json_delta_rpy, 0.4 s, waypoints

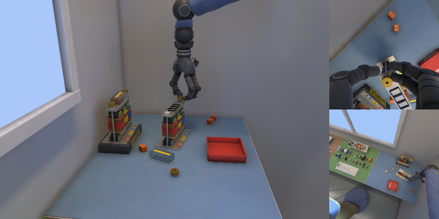R 715 -747 991, 0 0 -100, -77 64 0, 22, tips 0 -21 158, 15 21 160, -15 26 161. Base. Camera 562 317 1322, 20 -92 -34, -98 -21 -1

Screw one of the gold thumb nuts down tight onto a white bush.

{"arm": {"position": {"x": 11.1, "y": 23.1, "z": -0.7}, "rotation": {"roll": -0.2, "pitch": -0.3, "yaw": -0.2}, "grip": 0.12, "thumb": {"thumb_x": 0.0, "thumb_y": -0.6, "thumb_z": 0.4}, "index": {"index_x": 0.0, "index_y": -0.4, "index_z": -0.6}, "middle": {"middle_x": 0.0, "middle_y": -7.4, "middle_z": -1.5}}, "base": {"forward": 0.2, "left": -0.2, "turn_left": 0.0}}
